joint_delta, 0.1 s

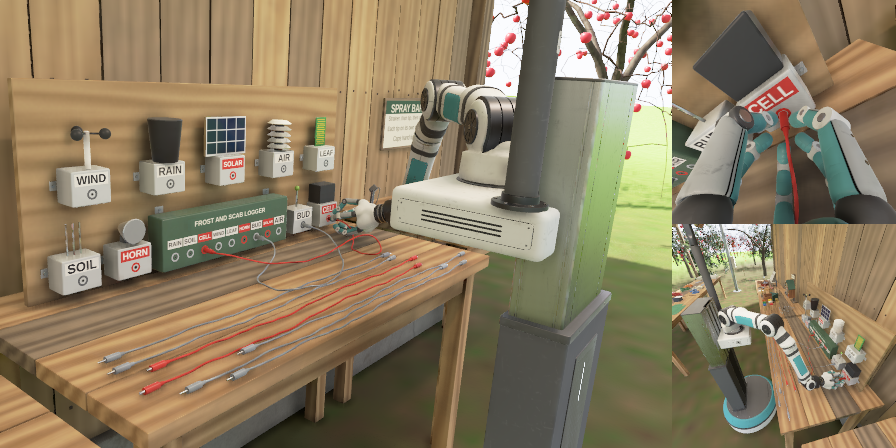R joints 44 78 73 118 56 28, 718 -389 57, 95 9 -30, -30 -2 -95, 31, tips 0 -26 148, 23 -8 147, 13 18 147, -13 18 146, -22 -7 146. Torso joints 766. Base. Camera -370 1099 514, 57 -78 -25, -79 -60 6

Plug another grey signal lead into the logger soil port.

R508415616516454545499t500502499i499501500m500500500r500501500l499500500 B500500500
